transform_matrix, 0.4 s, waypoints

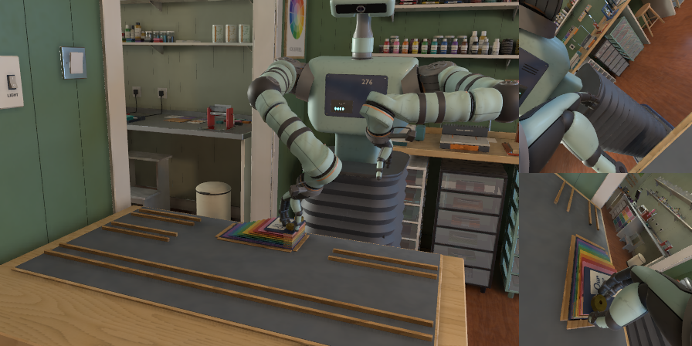R 453 -70 851, 1 0 -100, -60 -80 0, 29, tips 12 18 105, 20 60 106, 5 60 105. L 329 131 980, -2 -4 -100, 100 1 -2, 81, tips 13 25 94, 18 -104 95, 3 -104 96. Base. Camera 1516 287 1267, -89 -38 -24, -39 92 2
right matrix: 0.803 -0.595 0.006 0.453 -0.595 -0.803 0.000 -0.070 0.004 -0.003 -1.000 0.851; gripper: 0.029; thumb: 0.012 0.018 0.105; index: 0.020 0.060 0.106; middle: 0.005 0.060 0.105
left matrix: -0.012 1.000 -0.023 0.329 0.999 0.011 -0.042 0.131 -0.042 -0.024 -0.999 0.980; gripper: 0.081; thumb: 0.013 0.025 0.094; index: 0.018 -0.104 0.095; middle: 0.003 -0.104 0.096
base: 0.000 0.000 0.000

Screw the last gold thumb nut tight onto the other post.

right matrix: 0.985 0.174 0.003 0.453 0.174 -0.985 -0.003 -0.070 0.002 0.003 -1.000 0.850; index: 0.020 0.059 0.105; middle: 0.005 0.059 0.105
left matrix: -0.012 1.000 -0.022 0.329 0.999 0.011 -0.042 0.131 -0.042 -0.023 -0.999 0.980
